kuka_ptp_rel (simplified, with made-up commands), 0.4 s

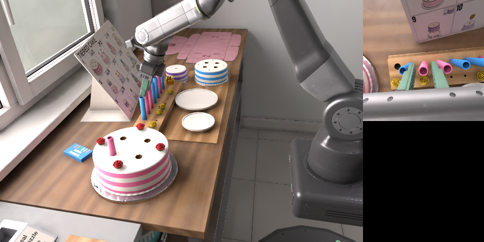R joints 13 44 74 6 43 -17, 665 -186 124, 34 0 -94, 1 -100 0, 30. Torso joints 404. Base. Camera 282 734 612, 23 -81 -53, -97 -24 -6

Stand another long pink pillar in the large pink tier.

PTP_REL {A1 -0.05, A2 -0.01, A3 0.02, A4 -0.01, A5 0.01, A6 0.06}
GRIP(13.0)
